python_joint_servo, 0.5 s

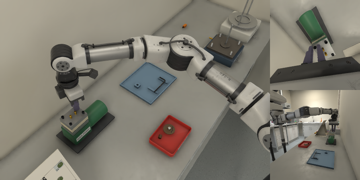R joints 15 101 -95 63 102 -91 160, 857 187 144, -1 0 -100, -93 38 1, 14. Torso joints 611. Base. Camera 379 533 866, 36 -55 -75, -82 -57 3
arm.servo_j([0.256, 1.759, -1.656, 1.096, 1.782, -1.591, 2.789])
arm.gripper.move(0.014)
torso.move(0.611)
base.move(0.000, 0.000, 0.000)

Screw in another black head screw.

arm.servo_j([0.245, 1.749, -1.597, 1.080, 1.742, -1.641, 1.672])
